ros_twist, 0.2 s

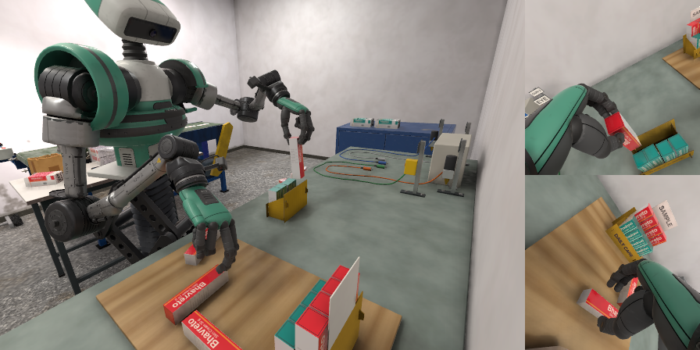R 376 -328 71, -9 -24 -97, 93 -38 0, 48, tips 14 15 124, 24 78 126, 6 79 125, -10 40 66, -22 39 60. L 479 58 218, 6 -24 -97, -92 35 -14, 23, tips 15 -28 124, 24 -67 125, 6 -66 125, -10 -42 56, -22 -42 51. Base. Camera 590 -684 376, -27 90 -33, 96 27 -5

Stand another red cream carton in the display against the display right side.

right_twist: {linear: {x: -0.006, y: -0.026, z: -0.094}, angular: {x: 0.00, y: 0.00, z: 0.00}}
right_gripper: {position: 0.048}
right_thumb: {thumb_x: 0.000, thumb_y: 0.000, thumb_z: 0.000}
right_index: {index_x: 0.000, index_y: 0.000, index_z: 0.000}
right_middle: {middle_x: 0.000, middle_y: 0.000, middle_z: 0.000}
right_ring: {ring_x: 0.000, ring_y: 0.000, ring_z: 0.000}
right_little: {little_x: 0.000, little_y: 0.000, little_z: 0.000}
left_twist: {linear: {x: -0.047, y: 0.018, z: -0.014}, angular: {x: -0.21, y: -0.48, z: -0.03}}
left_gripper: {position: 0.008}
left_thumb: {thumb_x: -0.004, thumb_y: -0.002, thumb_z: -0.005}
left_index: {index_x: 0.000, index_y: 0.000, index_z: 0.000}
left_middle: {middle_x: 0.000, middle_y: 0.000, middle_z: 0.000}
left_ring: {ring_x: 0.000, ring_y: 0.000, ring_z: 0.000}
left_little: {little_x: 0.000, little_y: 0.000, little_z: 0.000}
cmd_vel: {linear: {x: 0.000, y: 0.000}, angular: {z: 0.00}}
